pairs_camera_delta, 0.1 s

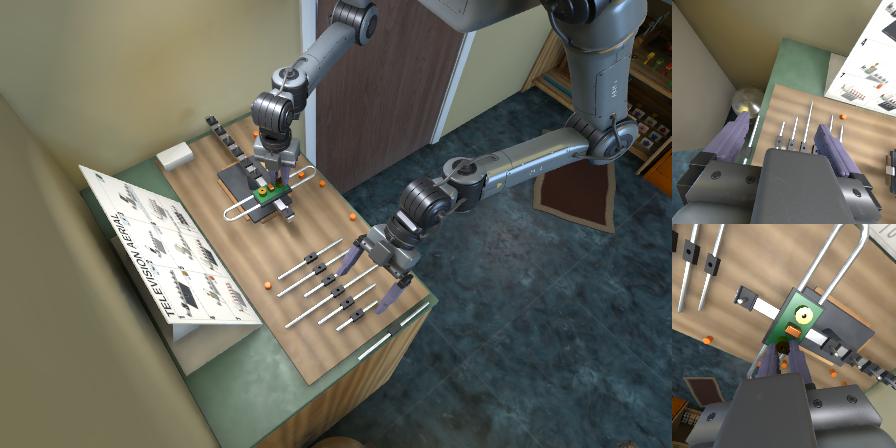R -136 -114 1048, -4 54 84, -98 -19 8, 17. L 52 123 825, -50 77 39, -68 -63 37, 94. Base. Camera 967, 4 -54 -84

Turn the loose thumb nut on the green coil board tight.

R: position x=+3 y=+2 z=-1 rotation rx=-0.9 ry=+12.7 rz=+19.9 grip=-17 | L: position x=+0 y=+0 z=+0 | base forward=+0 left=+0 turn_left=+0.0
